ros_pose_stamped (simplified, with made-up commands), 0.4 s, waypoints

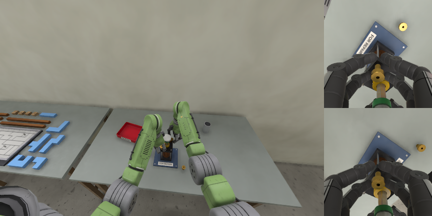R 600 -26 176, -7 10 -99, -83 -56 0, 4, tips 18 -12 144, 18 9 143, -18 18 146, -18 -18 146. L 519 65 176, 7 -10 -99, 83 56 0, 4, tips 18 11 144, 18 -9 143, -18 -18 147, -18 18 146. Base. Camera 120 8 844, 76 7 -64, 10 -100 0
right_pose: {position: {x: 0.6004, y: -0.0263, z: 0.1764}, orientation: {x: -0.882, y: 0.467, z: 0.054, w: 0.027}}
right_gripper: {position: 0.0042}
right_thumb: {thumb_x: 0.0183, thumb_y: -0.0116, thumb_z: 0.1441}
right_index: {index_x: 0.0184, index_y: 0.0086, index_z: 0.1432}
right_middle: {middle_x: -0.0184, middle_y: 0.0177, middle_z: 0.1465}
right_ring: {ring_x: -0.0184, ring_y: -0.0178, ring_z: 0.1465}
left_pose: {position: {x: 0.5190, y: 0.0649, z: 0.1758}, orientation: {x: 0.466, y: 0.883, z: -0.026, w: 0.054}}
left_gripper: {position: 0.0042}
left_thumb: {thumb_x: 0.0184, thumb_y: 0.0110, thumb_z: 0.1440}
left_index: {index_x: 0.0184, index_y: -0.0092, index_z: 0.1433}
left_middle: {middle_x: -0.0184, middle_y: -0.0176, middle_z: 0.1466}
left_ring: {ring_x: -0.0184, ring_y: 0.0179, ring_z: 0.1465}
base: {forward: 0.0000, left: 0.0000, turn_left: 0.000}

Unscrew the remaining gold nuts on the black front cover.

right_pose: {position: {x: 0.6081, y: -0.0151, z: 0.1771}, orientation: {x: -0.993, y: 0.105, z: 0.061, w: 0.005}}
right_gripper: {position: 0.0000}
right_thumb: {thumb_x: 0.0183, thumb_y: -0.0104, thumb_z: 0.1435}
right_index: {index_x: 0.0184, index_y: 0.0064, index_z: 0.1430}
right_middle: {middle_x: -0.0184, middle_y: 0.0066, middle_z: 0.1424}
right_ring: {ring_x: -0.0184, ring_y: -0.0057, ring_z: 0.1422}
left_pose: {position: {x: 0.5108, y: 0.0538, z: 0.1761}, orientation: {x: 0.106, y: 0.993, z: -0.004, w: 0.060}}
left_gripper: {position: 0.0000}
left_thumb: {thumb_x: 0.0184, thumb_y: 0.0100, thumb_z: 0.1435}
left_index: {index_x: 0.0184, index_y: -0.0067, index_z: 0.1431}
left_middle: {middle_x: -0.0184, middle_y: -0.0065, middle_z: 0.1424}
left_ring: {ring_x: -0.0184, ring_y: 0.0068, ring_z: 0.1424}
